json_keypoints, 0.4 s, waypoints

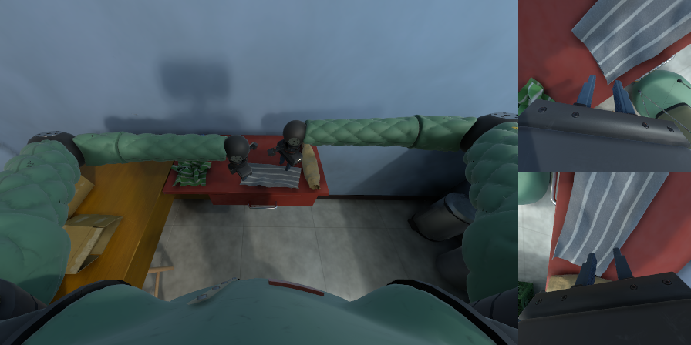R 649 -118 834, 13 5 -99, 81 57 13, 31. L 598 77 830, 21 1 -98, -80 -57 -18, 32. Base. Head 0 52. Camera 139 -1 1434, 61 0 -79, 0 -100 0
{"right": {"points": [633.4, -124.1, 952.6, 627.9, -132.6, 830.3, 669.6, -103.4, 837.2]}, "left": {"points": [572.5, 75.0, 946.8, 577.0, 61.9, 824.8, 619.2, 91.5, 834.4]}, "base": [0.0, 0.0, 0.000], "head": [-0.001, 0.900]}

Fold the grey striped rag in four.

{"right": {"points": [663.4, -85.3, 952.6, 652.2, -101.8, 831.5, 685.1, -62.5, 834.0]}, "left": {"points": [580.0, 76.7, 943.9, 582.7, 57.8, 822.6, 616.0, 97.8, 828.4]}, "head": [0.001, 0.899]}
